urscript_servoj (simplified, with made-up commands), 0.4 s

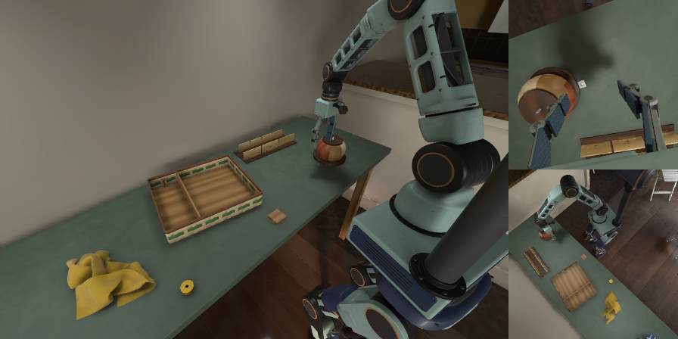R joints 7 32 -6 102 4 46 -28, 513 -106 156, 0 0 -100, -21 98 0, 88. Torso joints 369. Base. Camera -129 544 643, 72 -36 -60, -45 -89 -1
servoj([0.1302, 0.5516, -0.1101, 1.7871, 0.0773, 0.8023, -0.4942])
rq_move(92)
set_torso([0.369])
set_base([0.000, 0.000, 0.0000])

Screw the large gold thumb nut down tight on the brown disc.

servoj([0.0016, 0.4392, 0.0029, 1.9791, -0.0039, 0.7243, -0.6000])
rq_move(155)
